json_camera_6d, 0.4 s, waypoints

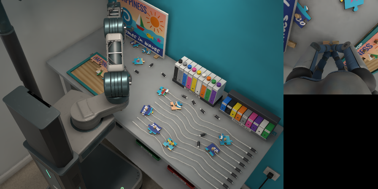R -152 -305 1804, -1 63 78, -81 45 -37, 6, tips 0 -12 157, 14 0 157, 0 13 158, -12 0 157. Base. Camera 1270, 1 -63 -77
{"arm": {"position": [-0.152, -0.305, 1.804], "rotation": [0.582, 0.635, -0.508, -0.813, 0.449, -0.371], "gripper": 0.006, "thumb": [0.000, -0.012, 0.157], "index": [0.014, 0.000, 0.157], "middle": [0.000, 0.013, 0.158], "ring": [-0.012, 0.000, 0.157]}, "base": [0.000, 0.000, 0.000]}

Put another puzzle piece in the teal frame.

{"arm": {"position": [-0.247, -0.226, 1.733], "rotation": [0.177, 0.764, -0.621, -0.984, 0.134, -0.116], "gripper": 0.000, "thumb": [0.000, -0.002, 0.152], "index": [0.001, 0.000, 0.150], "middle": [0.000, -0.003, 0.149], "ring": [0.002, 0.000, 0.149]}, "base": [0.000, 0.000, 0.000]}
